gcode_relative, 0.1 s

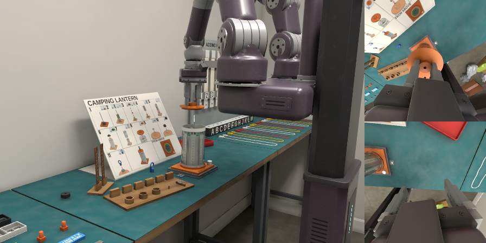R 339 -299 218, -1 0 -100, 27 -96 0, 94. L 373 -74 256, 1 0 -100, -70 -71 -1, 30. Base. Camera -304 978 407, 56 -81 -18, -82 -57 2

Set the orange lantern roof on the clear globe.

T2 G91 G1 X-8.1 Y7.8 Z-4.1 A0.0 B0.0 C0.0 S19.9
